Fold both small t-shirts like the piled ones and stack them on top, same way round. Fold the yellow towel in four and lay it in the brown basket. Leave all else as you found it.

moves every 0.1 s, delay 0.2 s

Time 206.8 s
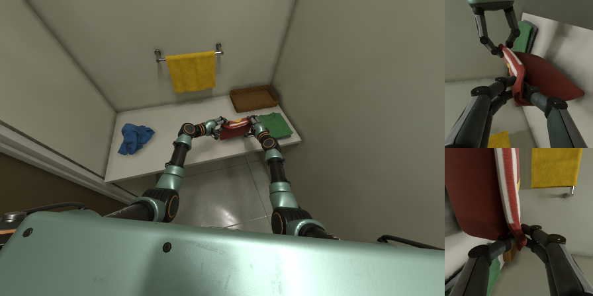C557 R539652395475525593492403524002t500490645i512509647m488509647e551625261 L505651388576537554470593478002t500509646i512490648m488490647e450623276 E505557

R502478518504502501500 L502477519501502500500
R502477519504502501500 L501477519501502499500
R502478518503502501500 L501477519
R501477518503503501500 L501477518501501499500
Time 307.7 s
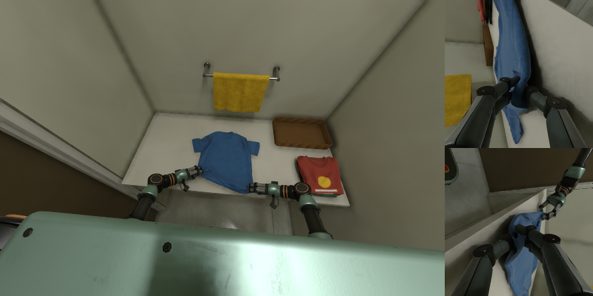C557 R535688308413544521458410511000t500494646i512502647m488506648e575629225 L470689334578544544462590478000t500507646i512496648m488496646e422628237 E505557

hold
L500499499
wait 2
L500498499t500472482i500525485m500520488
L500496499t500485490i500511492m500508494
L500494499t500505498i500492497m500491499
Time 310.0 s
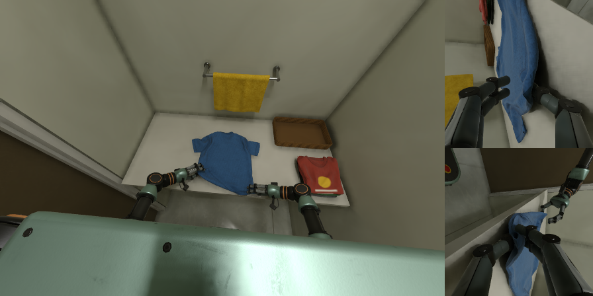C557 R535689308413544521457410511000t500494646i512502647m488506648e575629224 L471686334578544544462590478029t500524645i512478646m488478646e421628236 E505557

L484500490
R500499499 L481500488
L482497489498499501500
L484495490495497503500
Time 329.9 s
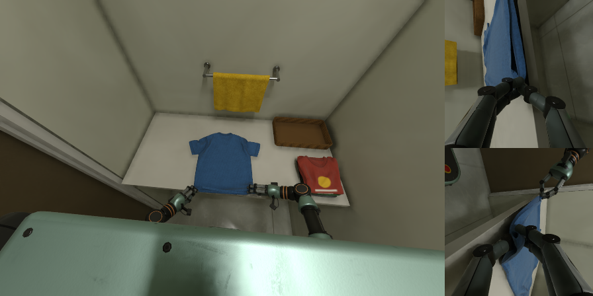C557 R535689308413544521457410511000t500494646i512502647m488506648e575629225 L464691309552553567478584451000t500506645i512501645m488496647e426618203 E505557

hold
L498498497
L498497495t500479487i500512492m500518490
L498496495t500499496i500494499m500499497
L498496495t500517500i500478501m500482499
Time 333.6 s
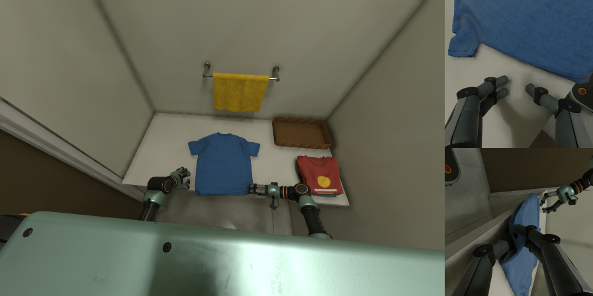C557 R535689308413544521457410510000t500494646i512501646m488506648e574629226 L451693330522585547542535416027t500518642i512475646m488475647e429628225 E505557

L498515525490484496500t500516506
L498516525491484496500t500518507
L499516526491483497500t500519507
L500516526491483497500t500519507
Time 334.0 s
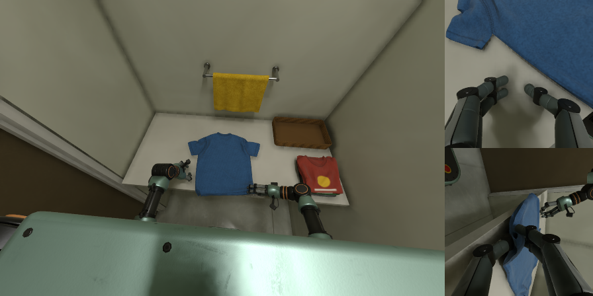C557 R535689309413544521457410510000t500494646i512501646m488506648e574629226 L451694339520590539562520424026t500518642i512475646m488475647e431630239 E505557

L501516526491483497500t500519506
L500515525491482498500t500517505
L501514524492482499500
L502512523493482499500
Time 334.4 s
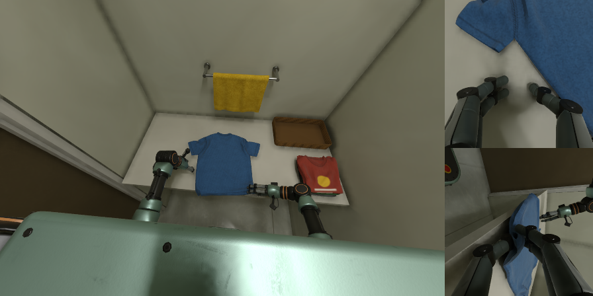C557 R535688309413544521457410510000t500494646i512501646m488506648e574629227 L451694349517593531579506439034t500527645i512475646m488477646e434630254 E505557

L502509522493482499500t500496499i500502500m500498501
L502505522493482500500t500484496i500505499m500501501
L502501521493482500500t500473492i500511497m500506500
L503495520493482500500t500470489i500516494m500510498
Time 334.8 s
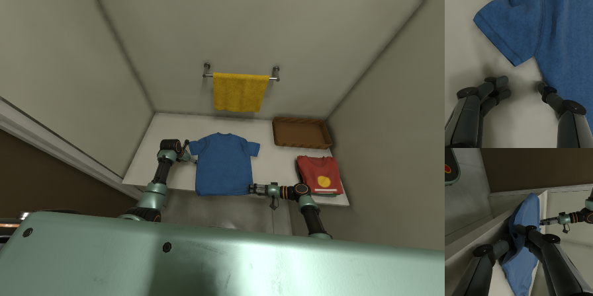C557 R535688308413544521457410510000t500494646i512501646m488506648e574629226 L451694357514596523592497460045t500540649i512475646m488481644e437628266 E505557

L502490519493482500500t500501500i500496501m500490504
L502486517494482500500
L502485515494482500500m500488504
L502484515493483500500
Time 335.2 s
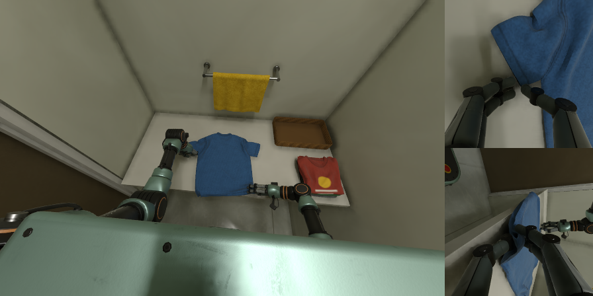C557 R535688307413544521457410511000t500494646i512501646m488506648e575629224 L452692364508599515599494485007t500511640i512487643m488487643e441623277 E505557

L501482515493483501500t500502501m500499500
L501481515493482502500
L501483513494483502500
L501486510496487502500
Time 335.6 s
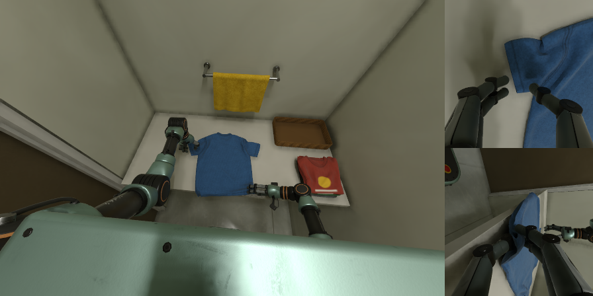C557 R535688307413544521457410511000t500494646i512501646m488506648e575629224 L453686371505600507599494511033t500526645i512476647m488475647e443617288 E505557

L501491504497493501500
L500495501499497500500
hold
hold
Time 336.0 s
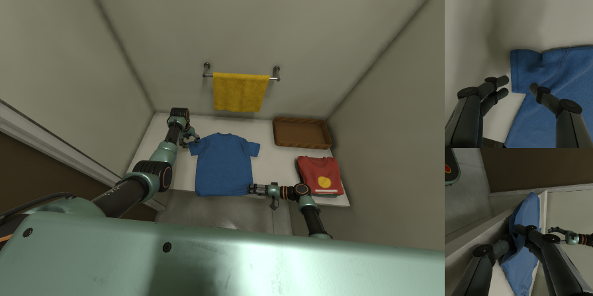C557 R535688307413544521457410511000t500494646i512501646m488506648e574629224 L453681375502600501595498530034t500526646i512476647m488475647e445610296 E505557

hold
L500499499
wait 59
L500503499
L500507498500499499500
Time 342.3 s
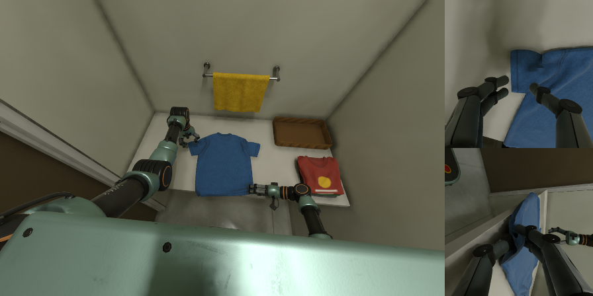C557 R535689307413544521457410511000t500494646i512501646m488506648e575629224 L453680375502600501595498530034t500526646i512476647m488475647e445610296 E505557

L500510497
L499513497501499498500
L499514497501499498500
L499515496501498498500
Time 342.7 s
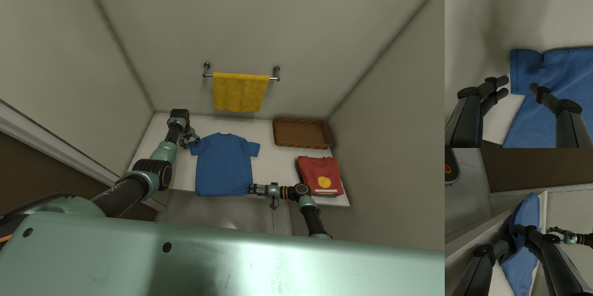C557 R535689307413544521457410511000t500494646i512501646m488506648e575629224 L454684375503600501595497531034t500526646i512476647m488475647e445610296 E505557

L500514498
L500514498
L500510499
L500507499
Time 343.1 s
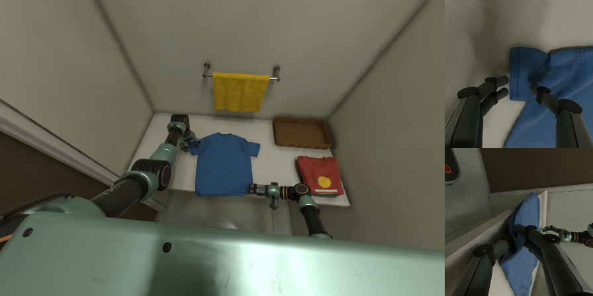C557 R535689307413544521457410511000t500494646i512501646m488506648e575629224 L454690374505600502594494533034t500526646i512476647m488475647e444610297 E505557

L500503499
hold
hold
hold
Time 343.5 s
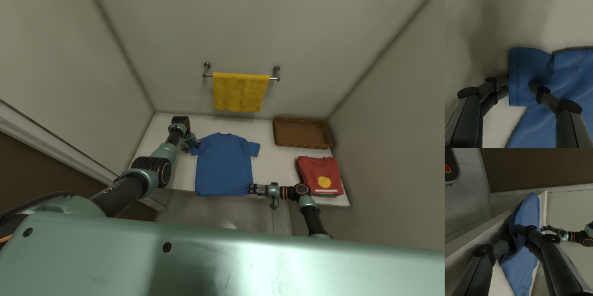C557 R535689307413544521457410511000t500494646i512501646m488506648e575629224 L454693374505600502594494533034t500526646i512476647m488475647e444609298 E505557

hold
hold
hold
hold
Lm500500499
hold
hold
hold
hold
Lm500500501
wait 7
Lt500496500i500504500m500505500
L500499500t500495500i500505500m500506500
L501500500500500501500t500495500
L502501500t500495500i500505500m500506500
L502502499499500502500t500495500i500505500m500506500
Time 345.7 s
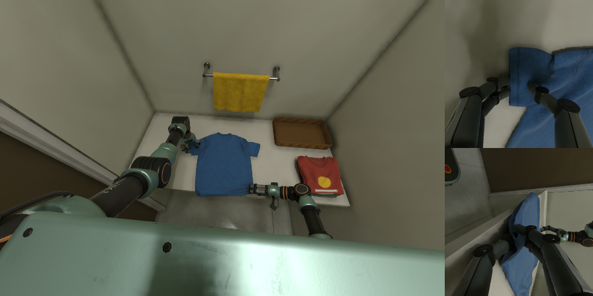C557 R535689307413544521457410511000t500494646i512501646m488506648e575629224 L454693375505600502594494533026t500522646i512479647m488479647e444609298 E505557

L502502499t500495500i500505500
L503501499t500495500i500505500m500506500
L502501499500500501500t500495500i500505500m500506500
L501501498499500502500t500495500i500505500m500506500
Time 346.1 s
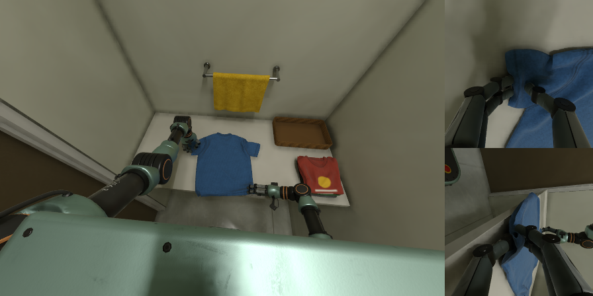C557 R535689307413544521457410511000t500494646i512501646m488506648e574629224 L454694375503600501594497533016t500517646i512484647m488485647e445606301 E505557

L501501498t500495500i500505500m500506500
L501501498499500502500t500495500i500505500m500506500
Lt500495500i500505500m500506500
Lt500495500i500505500m500506500
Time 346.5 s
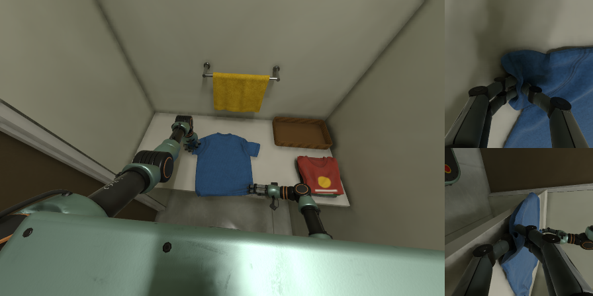C557 R535689307413544521457410511000t500494646i512501646m488506648e574629224 L455694375501600500594499533004t500512645i512489647m488491647e446605302 E505557

L498502497t500499500i500506500m500507499
Lt500500499i500506500
L498502497t500500499i500507499
Lt500492497i500506497m500507497
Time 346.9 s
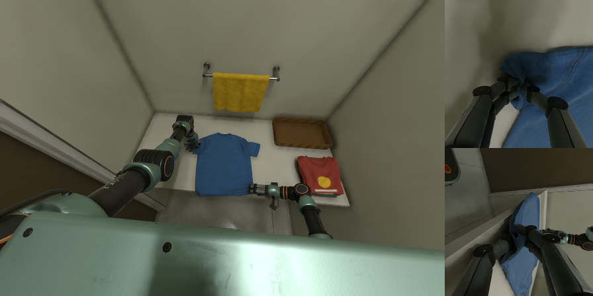C557 R535689307413544521457410510000t500494646i512501646m488506648e574629224 L455694376500600500594499533000t500510646i512493648m488494648e447604302 E505557

Lt500480491i500514492m500515492
Lt500471483i500521487m500523486
Lt500469481i500523486m500525485
hold
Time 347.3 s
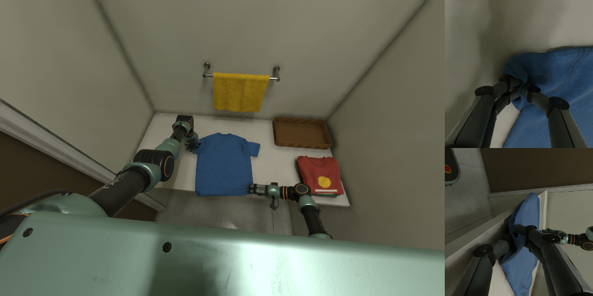C557 R535689307413544521457410511000t500494646i512501646m488506648e574629224 L455694376500600500594500533000t500510645i512495647m488496647e447604302 E505557

Lm500524486
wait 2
L500497497500501500500
L503493497
L506489498500502500500
L508485499500503500500
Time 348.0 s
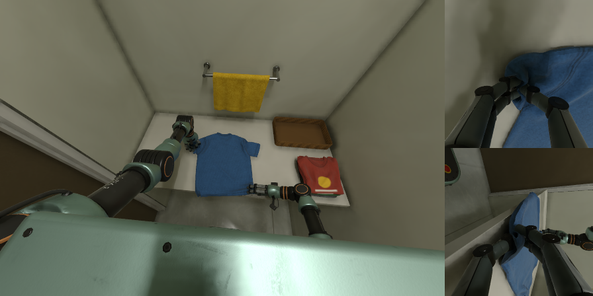C557 R535689307413544521457410511000t500494646i512501646m488506648e574629224 L455693375500600500594500533000t500509645i512496646m488497647e447605302 E505557

L509483499500503500500
L510484499500503500500
L511484499500504500500
L511485498500505500500
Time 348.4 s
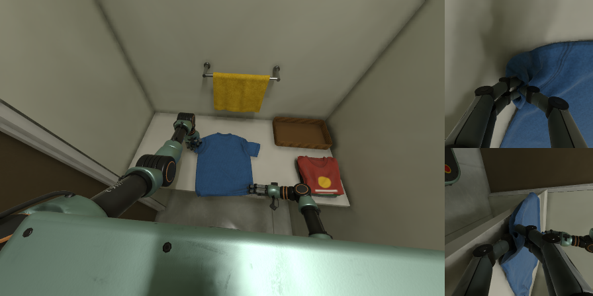C557 R535688307413544521457410511000t500494646i512501646m488506648e575629224 L459688375500600500596500529000t500509645i512496646m488497647e448608299 E505557

L511486499500505500500
L512486499500505500500
L512486499500505500500
L512487499500504500500
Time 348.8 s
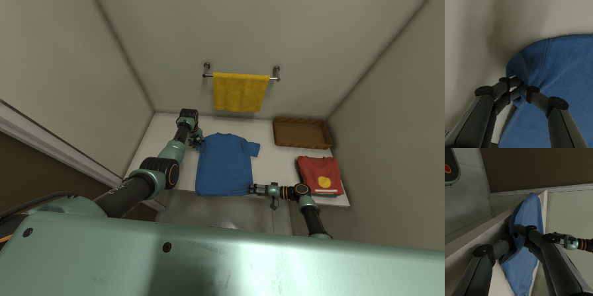C557 R535689307413544521457410511000t500494646i512501646m488506648e575629224 L463683375500600500597500523000t500509645i512496646m488497647e451609297 E505557

L510489499500504500500
L507491499500503500500
hold
hold
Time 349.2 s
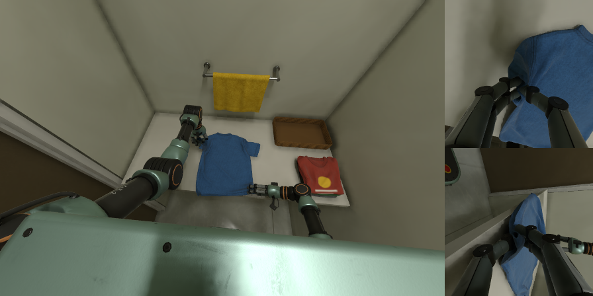C557 R535689307413544521457410511000t500494646i512501646m488506648e574629224 L468678375500600500599500517000t500509645i512496646m488497647e454608297 E505557

L500499499
hold
hold
hold
hold
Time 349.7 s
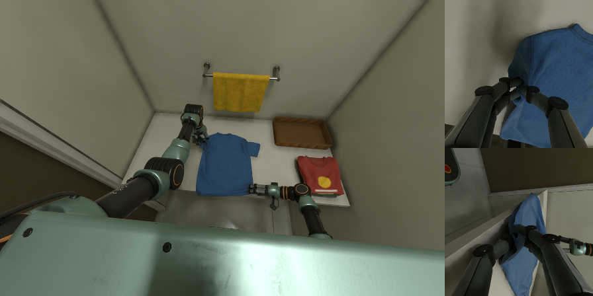C557 R535689307413544521457410511000t500494646i512501646m488506648e574629224 L469677375500600500599500516000t500509645i512496646m488497647e455608297 E505557

L503498499501501499500
L507496499502503498500
L512494499502505497500
L515493500503506496500
L516494500503506495500
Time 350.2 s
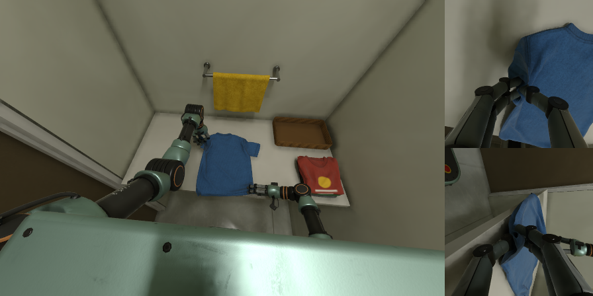C557 R535689307413544521457410511000t500494646i512501646m488506648e575629224 L471676375502600502599498513000t500509645i512496646m488497647e455609296 E505557

L516496499504506494500
L516499499504507494500
L516501499503507494500
L517502499503507494500
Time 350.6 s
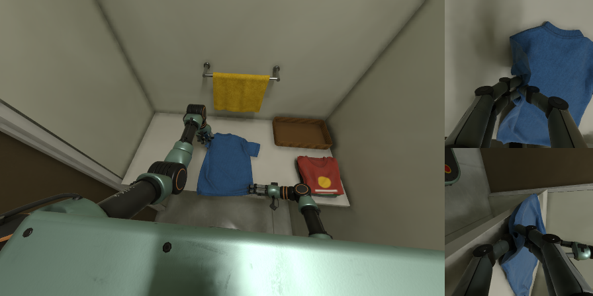C557 R535689307413544521457410511000t500494646i512501646m488506648e574629224 L478674375510599506599490504000t500508645i512496646m488497647e457610294 E505557

L516504499504506494500
L516506499504506493500
L515507499504507493500
L515507499504507493500
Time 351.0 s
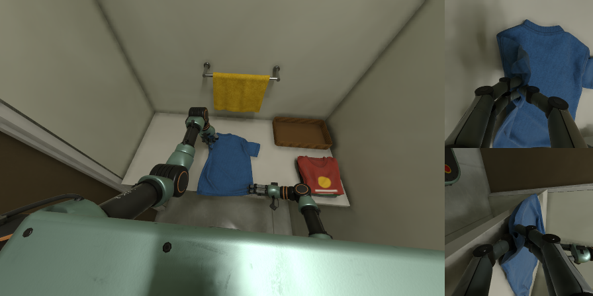C557 R535689307413544521457410511000t500494646i512501646m488506648e574629224 L485676375519598509598482494000t500508645i512496646m488497647e458611292 E505557

L514507498503507494500
L514508499503507494500
L514508499504507494500
L514509499504506493500
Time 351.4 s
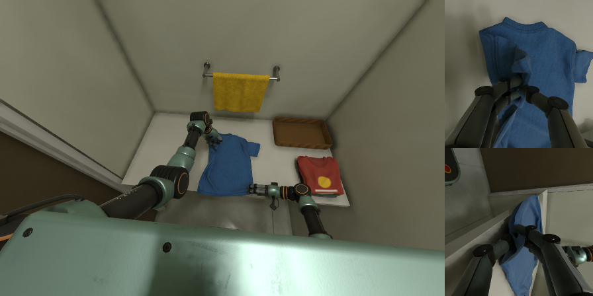C557 R535689307413544521457410511000t500494646i512501646m488506648e574629224 L492679375528595511595474483000t500508645i512496646m488497647e458612291 E505557

L513510498503507493500
L512509500503507493500
L512509500503506493500
L510508499503505495500
